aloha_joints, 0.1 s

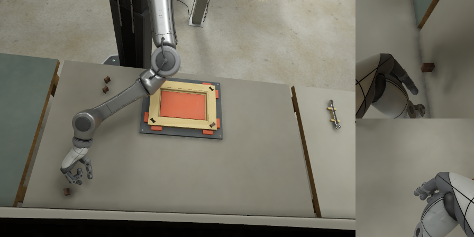R joints 38 23 -35 131 -12 -59 140, 608 -10 558, 44 88 17, 89 -45 2, 104, tips 9 -10 133, 25 112 135, 7 113 135, -11 113 131. L joints 41 47 -63 72 5 -43 28, 787 416 78, 31 61 -73, -89 46 1, 11, tips 15 -32 134, 16 -70 135, 7 -47 80, -11 -43 71. Torso joints 885. Base. Camera 772 671 955, -40 -9 -91, -49 86 14
[0.723, 0.820, -1.095, 1.260, 0.079, -0.746, 0.487, 0.10, 0.015, -0.032, 0.134, 0.016, -0.070, 0.135, 0.007, -0.047, 0.080, -0.011, -0.043, 0.071, 0.658, 0.394, -0.610, 2.292, -0.204, -1.035, 2.441, 1.00, 0.009, -0.010, 0.133, 0.025, 0.112, 0.135, 0.007, 0.113, 0.135, -0.011, 0.113, 0.131, 0.885, 0.000, 0.000, 0.000]

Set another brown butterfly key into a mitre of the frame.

[0.801, 0.759, -1.146, 1.106, 0.151, -0.550, 0.374, 0.10, 0.015, -0.032, 0.134, 0.016, -0.070, 0.135, 0.007, -0.047, 0.080, -0.011, -0.043, 0.071, 0.658, 0.395, -0.610, 2.293, -0.203, -1.034, 2.441, 1.00, 0.009, -0.010, 0.133, 0.025, 0.112, 0.135, 0.007, 0.113, 0.135, -0.011, 0.113, 0.131, 0.885, 0.000, 0.000, 0.000]
